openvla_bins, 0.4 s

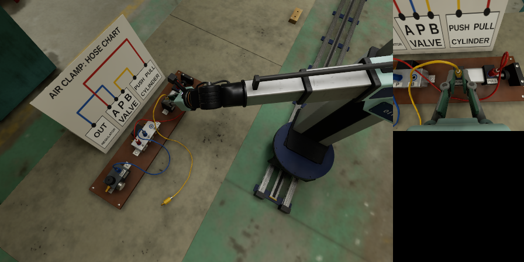R -105 -121 800, -65 -8 76, 50 -79 35, 15. Base. Camera 793, 4 -36 -93

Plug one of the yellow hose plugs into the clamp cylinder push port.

127 131 136 127 129 127 20 128 128 128
